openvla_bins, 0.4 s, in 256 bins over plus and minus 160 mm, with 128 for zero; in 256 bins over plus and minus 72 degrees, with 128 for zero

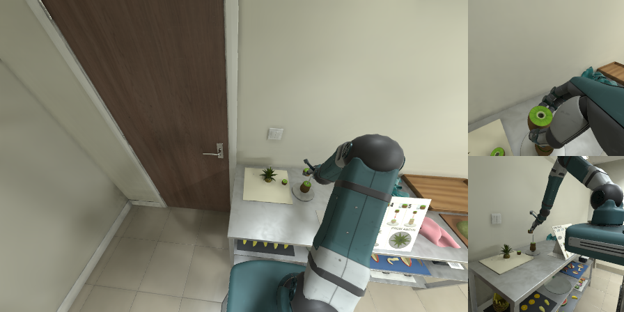R 430 93 906, -25 28 93, 88 -32 34, 35, tips 15 20 124, 24 70 126, 6 69 125. Base. Camera 919, 0 -71 -70

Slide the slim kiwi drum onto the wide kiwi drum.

149 131 131 128 131 131 54 128 128 128 128 128 128 128 128 128 128 128 128
